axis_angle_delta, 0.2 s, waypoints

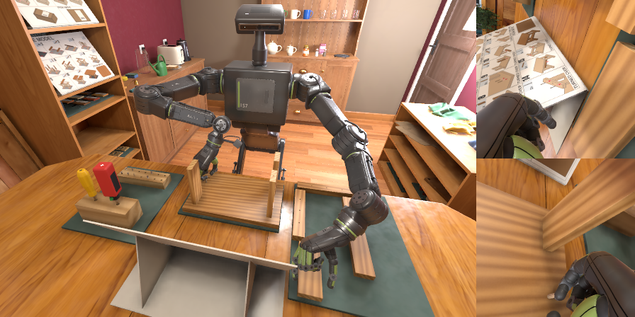R 377 -128 820, -15 -2 -99, 85 -51 -12, 5, tips 17 32 106, 18 61 107, 7 44 74, -10 40 66, -21 39 59. L 715 266 837, 63 1 -77, -1 100 0, 46, tips 15 -5 125, 15 -88 125, 6 -43 74, -10 -41 66, -21 -39 59. Base. Camera 1055 164 1397, -81 -20 -56, -24 97 0

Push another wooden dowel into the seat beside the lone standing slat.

right position: -0.4 -0.3 1.9; rotation: -0.06 0.99 0.14 1.0; gripper: 0.6; thumb: 0.0 0.0 0.0; index: -0.1 0.2 0.4; middle: -0.1 0.0 0.0; ring: 0.0 0.0 0.0; little: 0.0 0.0 -0.1
left position: 0.1 0.1 -2.3; rotation: -0.12 0.15 -0.98 0.5; gripper: 4.5; index: 0.0 0.0 0.0; middle: 0.0 0.0 0.0; ring: 0.0 0.0 0.0; little: 0.0 0.0 -0.1
base: 0.0 0.0 0.0
